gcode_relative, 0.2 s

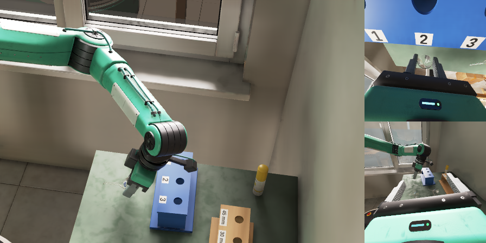R 604 -201 209, 15 99 -7, 97 -14 18, 110. L 568 132 42, -38 4 -93, -9 -100 0, 39. Camera 743 -703 1221, -5 67 -74, 99 13 5

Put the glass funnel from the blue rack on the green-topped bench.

T2 G91 G1 X0.3 Y0.4 Z-10.0 A0.0 B0.0 C0.0 S36.6
